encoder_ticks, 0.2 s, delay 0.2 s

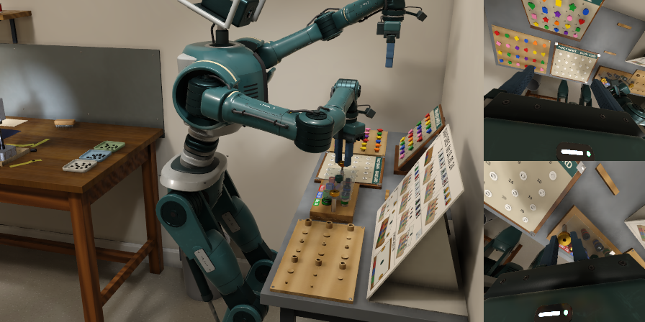R joints 81 20 -82 105 -97 97 -149, 395 -21 90, 0 0 -100, 80 -60 0, 25. L joints 114 36 -83 74 -76 115 -137, 501 226 343, 0 0 -100, 0 -100 0, 110. Torso joints 393. Base. Camera 500 -1527 655, -25 90 -36, 97 26 -1
2969,2273,1112,3243,942,3149,352,25,3345,2456,1102,2891,1185,3357,485,110,393,0,0,2048

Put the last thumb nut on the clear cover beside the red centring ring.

2967,2275,1096,3242,936,3133,164,18,3345,2456,1102,2891,1185,3357,485,110,393,0,0,2048
